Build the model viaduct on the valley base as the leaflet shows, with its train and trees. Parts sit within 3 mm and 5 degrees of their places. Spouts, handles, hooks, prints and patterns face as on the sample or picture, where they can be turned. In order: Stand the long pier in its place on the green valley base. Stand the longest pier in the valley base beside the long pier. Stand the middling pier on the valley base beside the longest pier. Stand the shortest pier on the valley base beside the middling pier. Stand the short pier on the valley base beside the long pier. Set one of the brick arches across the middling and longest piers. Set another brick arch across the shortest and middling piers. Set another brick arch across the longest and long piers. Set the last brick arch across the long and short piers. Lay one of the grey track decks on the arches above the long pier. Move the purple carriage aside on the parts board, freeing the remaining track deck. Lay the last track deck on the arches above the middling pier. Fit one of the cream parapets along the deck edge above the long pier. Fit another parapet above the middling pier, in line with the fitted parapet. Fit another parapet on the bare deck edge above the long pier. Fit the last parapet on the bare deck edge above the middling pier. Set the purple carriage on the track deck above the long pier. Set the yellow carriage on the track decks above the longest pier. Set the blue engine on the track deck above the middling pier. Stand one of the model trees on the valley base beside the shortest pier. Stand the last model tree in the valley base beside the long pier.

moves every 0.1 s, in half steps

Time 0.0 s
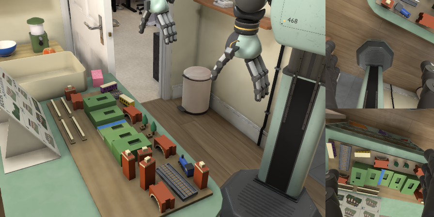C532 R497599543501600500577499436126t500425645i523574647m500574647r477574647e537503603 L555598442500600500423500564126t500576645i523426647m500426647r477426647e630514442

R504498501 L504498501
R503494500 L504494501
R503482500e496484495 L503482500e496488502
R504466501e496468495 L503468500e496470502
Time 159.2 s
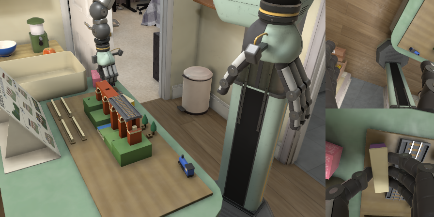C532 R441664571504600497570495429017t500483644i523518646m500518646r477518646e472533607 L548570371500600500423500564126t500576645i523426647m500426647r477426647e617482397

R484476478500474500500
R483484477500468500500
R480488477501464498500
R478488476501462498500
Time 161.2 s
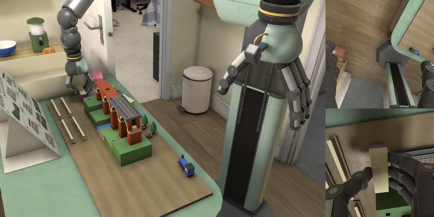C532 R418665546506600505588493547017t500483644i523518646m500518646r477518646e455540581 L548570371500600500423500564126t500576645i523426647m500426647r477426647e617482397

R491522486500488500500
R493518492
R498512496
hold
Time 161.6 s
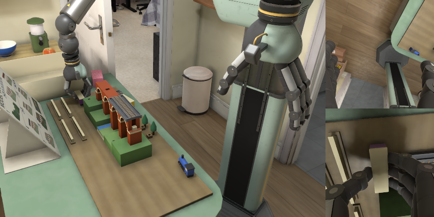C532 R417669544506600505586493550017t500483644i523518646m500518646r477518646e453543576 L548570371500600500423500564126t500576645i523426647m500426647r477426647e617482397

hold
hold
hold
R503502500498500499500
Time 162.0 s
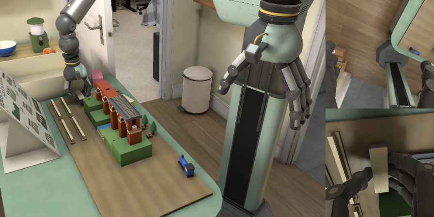C532 R417669544505600505586493550017t500483644i523518646m500518646r477518646e453543576 L548570372500600500423500564126t500576645i523426647m500426647r477426647e617482397

R502508501
R502508501497500500500
R503504500
R504500501
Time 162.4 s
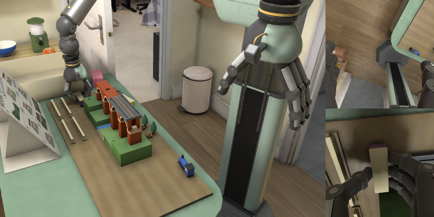C532 R417670544506600503586493550017t500483644i523518646m500518646r477518646e453544576 L548570371500600500423500564126t500576645i523426647m500426647r477426647e617482397

hold
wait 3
Rt500514495i500492498m500492498r500492498
Rt500505498i500497499m500497499r500497499
Rt500499500i500501500m500501500r500501500
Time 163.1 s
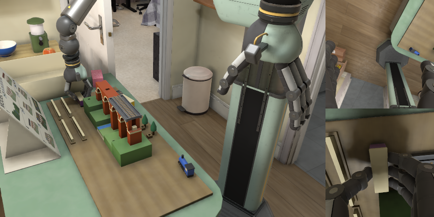C532 R417670544506600503586493550019t500482644i523518646m500518646r477518646e453544576 L548570371500600500423500564126t500576645i523426647m500426647r477426647e617482397

hold
Ri500501500m500501500r500501500
Rt500499500i500501500m500501500r500501500
Rt500497500i500503500m500503500r500503500
Rt500492500i500507500m500507500r500507500
Rt500488500i500510500m500510500r500510500
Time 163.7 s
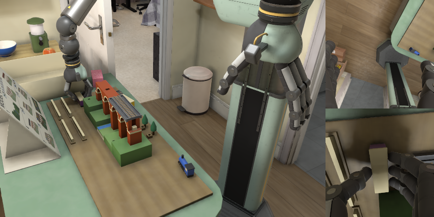C532 R417671544506600503586493550026t500478644i523522646m500522646r477522646e453544576 L548570371500600500423500564126t500576645i523426647m500426647r477426647e617482397

Rt500487500i500512500m500512500r500512500
Rt500487500i500512500m500512500r500512500
Rt500487500i500512500m500512500r500512500
Rt500490500i500509500m500509500r500509500
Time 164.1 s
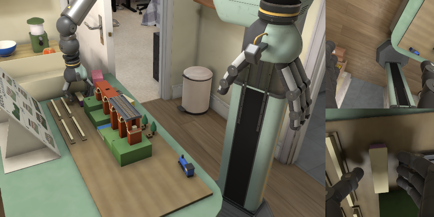C532 R417671544506600503586493550055t500464645i523536646m500536646r477536646e453544576 L548570371500600500423500564126t500576645i523426647m500426647r477426647e617482397

hold
hold
hold
hold
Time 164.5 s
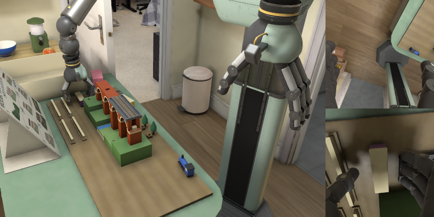C532 R417671544506600503586493550066t500458645i523541646m500541646r477541646e453544576 L548570371500600500423500564126t500576645i523426647m500426647r477426647e617482397

R503488500
R504476501
R509462504500498500500
R515452507500492500500
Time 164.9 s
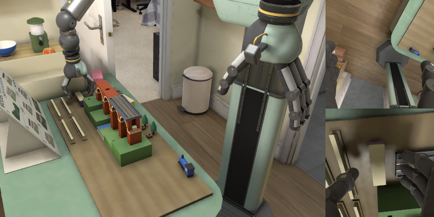C532 R418665544506600503585493552066t500457645i523541646m500541646r477541646e454542579 L548570371500600500423500564126t500576645i523426647m500426647r477426647e617482397

R520456507500484500500
R524468508500474500500
R526480509500468500500
R524484508499464502500
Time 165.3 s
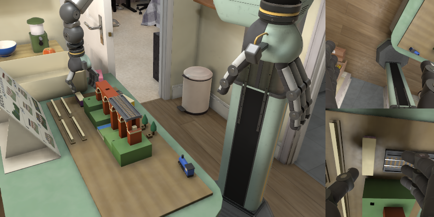C532 R422659546505600504573494568066t500457645i523541646m500541646r477541646e457538586 L548570371500600500423500564126t500576645i523426647m500426647r477426647e617482397

R524486508499462502500
R523488510499464502500
R524488511499464502500
R526490509497462500500
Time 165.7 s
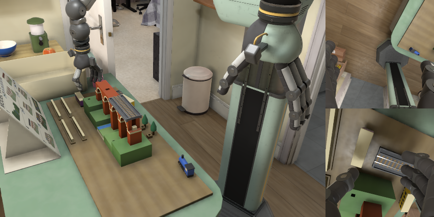C532 R427657548502600504552496585066t500457645i523541646m500541646r477541646e460537591 L548570371500600500423500564126t500576645i523426647m500426647r477426647e617482397

R526492509498462499500
R524492511500464500500
R524494511499462502500
R523494510499462502500
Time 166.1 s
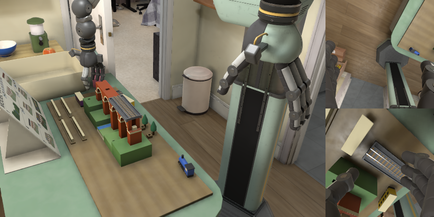C532 R432656551501600503525496597066t500457645i523541646m500541646r477541646e463536596 L548570371500600500423500564126t500576645i523426647m500426647r477426647e617482397

R524494508497464500500
R524496508497464500500
R524496511498464499500
R523496510500464500500
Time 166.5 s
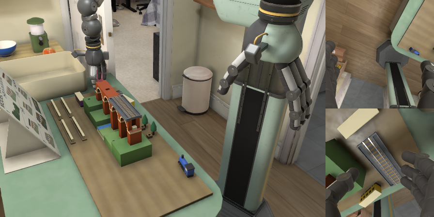C532 R436655552501600502498498600066t500457645i523541646m500541646r477541646e465534599 L548570372500600500423500564126t500576645i523426647m500426647r477426647e617482397

R523498510499462502500
R526500509497462500500
R524500511498464499500e515500514
R523500510498464499500e515504514
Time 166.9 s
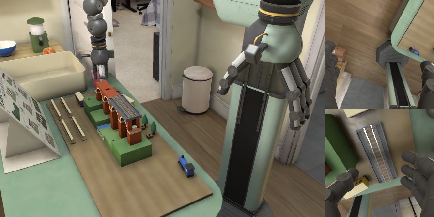C532 R441655554501600501470499595066t500457645i523541646m500541646r477541646e468534603 L548570372500600500423500564126t500576645i523426647m500426647r477426647e617482397

R521500509498466499500
R521502509498470499500
R524512508500478500500
R521524509500486500500
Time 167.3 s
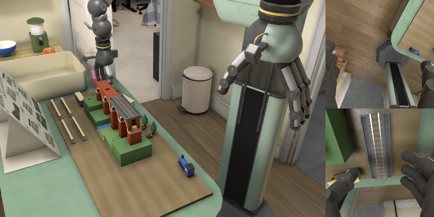C532 R445657556501600501452500587066t500457645i523541646m500541646r477541646e470534605 L548570372500600500423500564126t500576645i523426647m500426647r477426647e617482397

R514536505
R506540502
R503532500499500502500
R503520500
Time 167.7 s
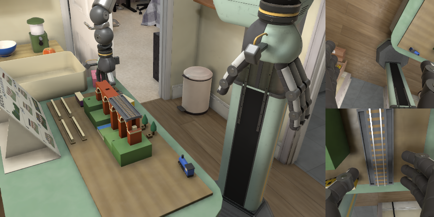C532 R446665557501600500450500587066t500457645i523541646m500541646r477541646e467535601 L547570371500600500423500564126t500576645i523426647m500426647r477426647e617482397

R503508500
hold
hold
hold
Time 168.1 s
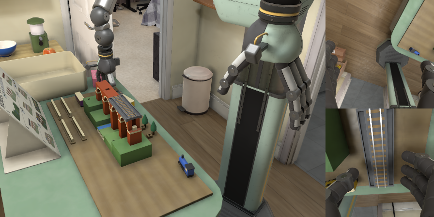C532 R446666557501600500450500587066t500457645i523541646m500541646r477541646e466536601 L548570372500600500423500564126t500576645i523426647m500426647r477426647e617482397

R503502500
R504508501
R504516501
R503524500
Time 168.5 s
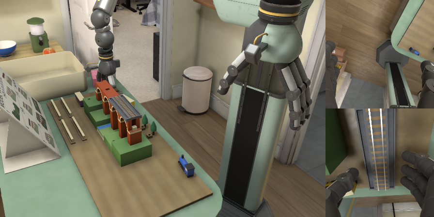C532 R446669557501600500450500587066t500457645i523541646m500541646r477541646e465536599 L548570371500600500423500564126t500576645i523426647m500426647r477426647e617482397

R503526500
R503524500500500500500
R502518501
R503510500
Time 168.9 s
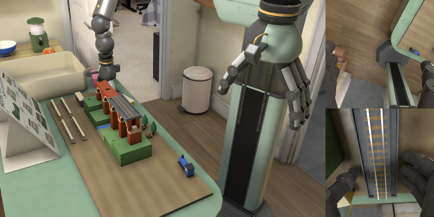C532 R446674557501600500450500587066t500457645i523541646m500541646r477541646e463538595 L548570371500600500423500564126t500576645i523426647m500426647r477426647e617482397

R502504501
hold
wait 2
Rt500504500i500496500m500496500r500496500
Rt500505500i500495500m500495500r500495500
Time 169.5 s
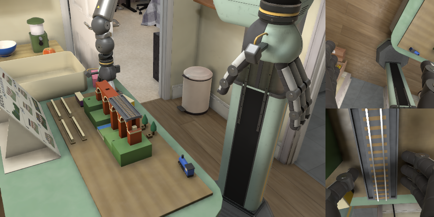C532 R446675557501600500450500587065t500458645i523541646m500541646r477541646e462539595 L548570371500600500423500564126t500576645i523426647m500426647r477426647e617482397

Rt500505500i500495500m500495500r500495500
Rt500505500i500495500m500495500r500495500
Rt500505500i500495500m500495500r500495500
Rt500505500i500495500m500495500r500495500
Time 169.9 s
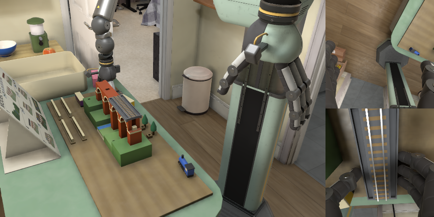C532 R446675557501600500450500587054t500463645i523535646m500535646r477535646e462539595 L548570371500600500423500564126t500576645i523426647m500426647r477426647e617482397

Rt500499500i500495500m500495500r500495500
Rt500505500i500498500m500498500r500499500
Rt500514497i500495499m500495499r500495499
Rt500523494i500492498m500492498r500492498
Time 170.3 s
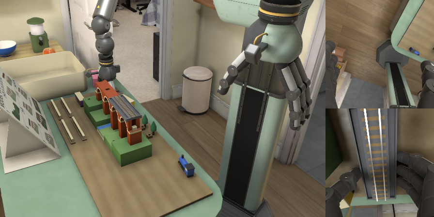C532 R446675557501600500450500587052t500464645i523533647m500533647r477533646e462538595 L548570371500600500423500564126t500576645i523426647m500426647r477426647e617482397

Rt500523494i500490498m500490498r500490498
Rt500523494i500488498m500488498r500488498
Rt500522495
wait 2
R503488500
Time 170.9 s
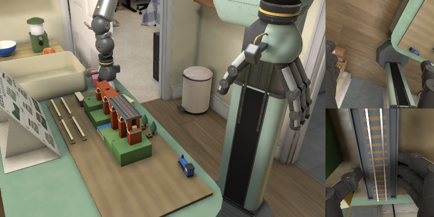C532 R446674557501600500450500587050t500466644i523533646m500533646r477533646e462539595 L548570371500600500423500564126t500576645i523426647m500426647r477426647e617482397

R503478500
R502462501
R503446502
R501426496
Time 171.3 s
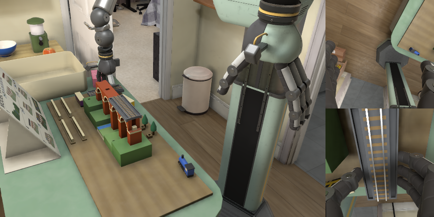C532 R446665557501600500450500587050t500466645i523533647m500533646r477533646e466536600 L548570372500600500423500564126t500576645i523426647m500426647r477426647e617482397

R500412490500502500500
R497402478500512500500
R496404469501522498500
R496420462501530498500
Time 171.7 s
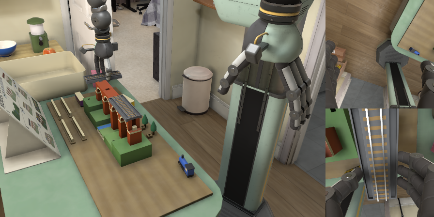C532 R445645551501600500460500592050t500466645i523533647m500533646r477533646e472532607 L548570372500600500423500564126t500576645i523426647m500426647r477426647e617482397

R494436458500536500500
R494452458500540500500
R498462460501540498500
R503470460501538498500
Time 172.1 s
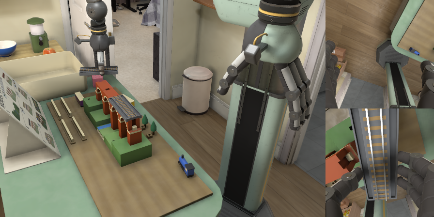C532 R444635542501600500489500599050t500466645i523533647m500533646r477533646e470532604 L548570371500600500423500564126t500576645i523426647m500426647r477426647e617482397

R503476460502538501500
R505482461502538501500
R506486459500540500500
R508490460500540500500
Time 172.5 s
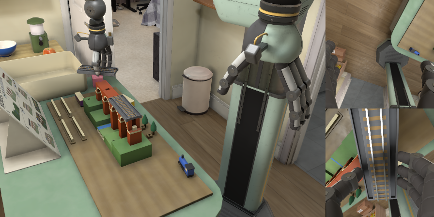C532 R444632534501600501518499598050t500466645i523533647m500533646r477533646e465533599 L548570371500600500423500564126t500576645i523426647m500426647r477426647e617482397

R509494462500538500500
R511496463500538500500
R514498463500538500500
R515498464500538500500
